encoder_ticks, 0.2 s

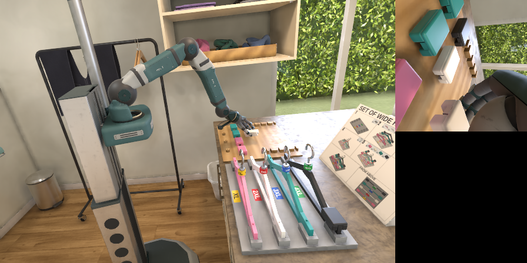R joints -12 60 100 -33 -56, 689 114 76, 53 -40 -75, 60 80 0, 38, tips 15 18 125, 21 71 126, 4 71 125. Torso joints 852. Base. Camera 169 -946 603, 18 90 -39, 97 -24 -10
1912,2732,3184,1667,1412,38,15,18,125,21,71,126,4,71,125,852,0,0,2048

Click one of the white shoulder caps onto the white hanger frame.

1926,2666,3233,1685,1410,23,15,26,124,21,65,125,4,69,125,852,0,0,2048
